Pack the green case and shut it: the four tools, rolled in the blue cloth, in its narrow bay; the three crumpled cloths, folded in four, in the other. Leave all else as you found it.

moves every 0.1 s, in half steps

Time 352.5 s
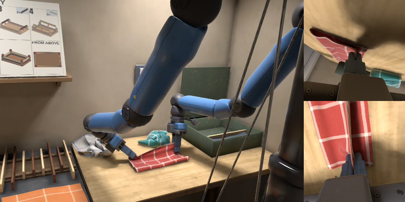C516 R537637517500595469455528585006e591567479 L489636498573567512465522591002e494564435

hold
hold
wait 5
R502500501500500500520 L500500500500500500522
hold
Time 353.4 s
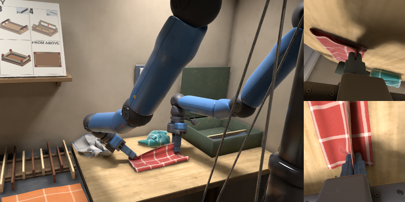C516 R537637518500595468455528585006e591567479 L489636498573567512465522591002e494564435

hold
hold
hold
hold
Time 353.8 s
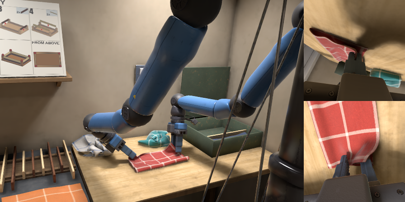C516 R537637518500595469455528585026e591567479 L489636498573567512465522591002e494564435

hold
hold
hold
hold
R500498500 L498498499
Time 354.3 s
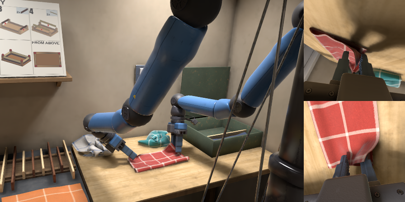C516 R537637518500595469455528585026e591567479 L489636498573567512465522591024e494564435

R499486504 L490490498
R498470510 L482482497
R500452515 L470472494
R501442518 L464466494
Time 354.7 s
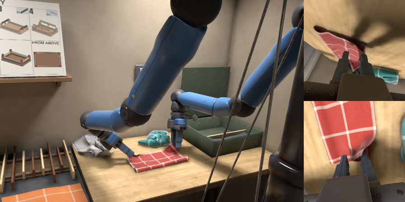C516 R537631520500595469455528585026e591566480 L485632497573567512465521591024e492563435

R502456512504504501500 L479472494502504505500
R503476499506512500505 L501482496506508511504
R507482492510520502500 L516486498510514517500
R508478490513524505508 L520482499513518520506
